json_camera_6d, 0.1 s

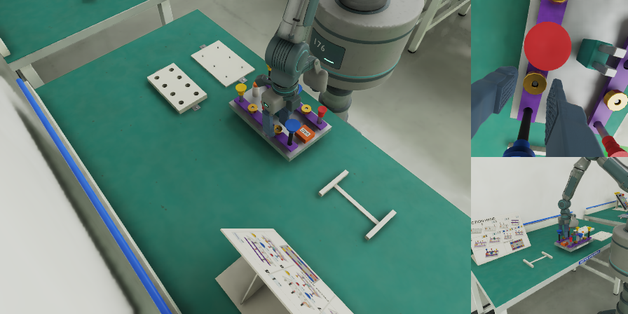R 133 -99 939, 8 51 86, 79 -55 26, 39. Base. Camera 1652, -3 -54 -84
{"arm": {"position": [0.133, -0.099, 0.939], "rotation": [-0.604, -0.658, 0.450, 0.793, -0.553, 0.256], "gripper": 0.039}, "base": [0.000, 0.000, 0.000]}

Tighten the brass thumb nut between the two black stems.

{"arm": {"position": [0.133, -0.090, 0.950], "rotation": [-0.604, -0.657, 0.451, 0.793, -0.551, 0.258], "gripper": 0.039}, "base": [0.000, 0.000, 0.000]}
